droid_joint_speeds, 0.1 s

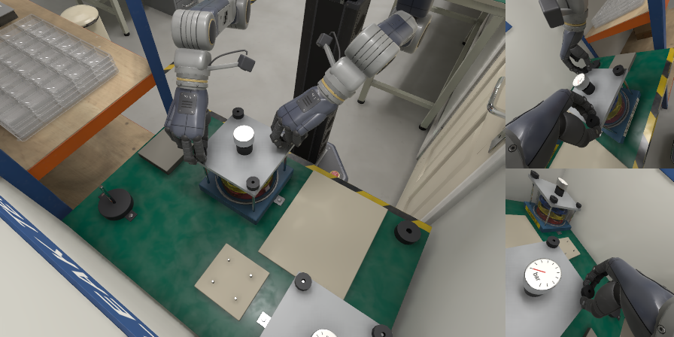R joints -19 16 -4 93 2 -68 0, 508 -11 162, 6 3 -100, 91 41 7, 20, tips 15 28 124, 24 61 125, 6 64 125, -10 41 57, -21 40 52. L joints -8 -13 8 120 24 -73 -34, 372 128 160, 6 -4 -100, -81 58 -7, 19, tips 20 -30 125, 24 -65 126, 6 -62 125, -10 -41 57, -22 -41 52. Torso joints 718. Base. Camera 761 304 691, -44 -32 -84, -56 83 -2

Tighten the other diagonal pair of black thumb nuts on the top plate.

[-0.58, 0.19, -0.08, -0.24, -1.51, -0.62, 2.37, 0.95, 0.000, 0.000, 0.000, 0.000, 0.000, 0.000, 0.000, 0.000, 0.000, 0.000, 0.000, 0.000, 0.000, 0.000, 0.000, 0.09, 0.79, 0.39, -0.63, 0.73, -1.39, -1.75, 0.97, 0.000, 0.000, 0.000, 0.000, 0.000, 0.000, 0.000, 0.000, 0.000, 0.006, -0.011, -0.007, 0.000, 0.000, 0.000, 0.000, 0.000, 0.000, 0.00]
